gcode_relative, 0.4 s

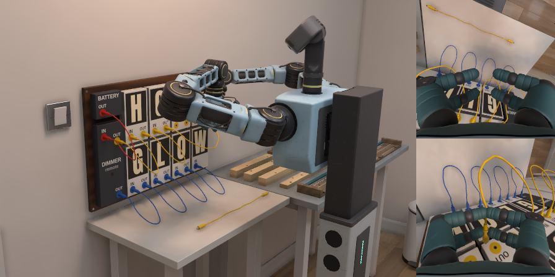R 518 -23 261, 2 49 -87, 0 87 49, 0, tips 19 -4 106, 19 6 107, -19 10 106, -19 -10 106. L 355 140 306, 6 0 -100, -32 95 -2, 18, tips 19 17 107, 19 -17 107, -19 -17 107, -19 16 107. Base. Camera -667 1423 741, 61 -75 -27, -78 -63 1

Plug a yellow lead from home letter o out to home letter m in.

T1 G91 G1 X7.4 Y43.9 Z-5.7 A0.0 B-0.1 C-0.3 S0.0
T2 G91 G1 X-26.5 Y35.1 Z-21.7 A0.1 B0.3 C4.9 S17.5
T2 M100 (thumb) 0.0 -0.3 -0.1
T2 M100 (index) 0.0 0.0 -0.5
T2 M100 (middle) 0.0 -0.4 -0.5
T2 M100 (ring) 0.0 0.0 -0.5
